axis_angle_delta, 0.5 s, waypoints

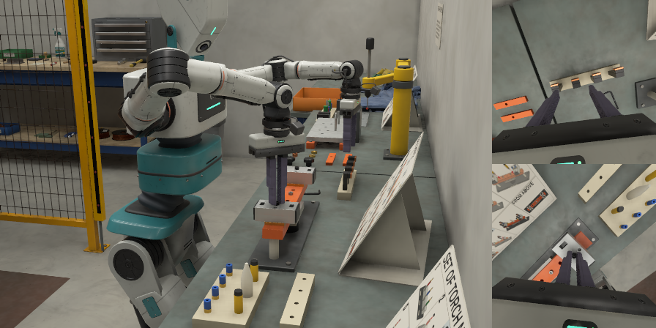R 394 -206 155, 0 0 -100, -75 -66 0, 12. L 470 428 137, 0 0 -100, -3 -100 0, 75. Base. Camera 774 -1536 649, -31 91 -28, 95 32 -1

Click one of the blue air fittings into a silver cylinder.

right position: 0.0 0.0 1.1; rotation: -0.08 -0.16 0.98 0.1; gripper: 3.0
left position: 0.0 0.0 0.0
base: 0.0 0.0 0.0
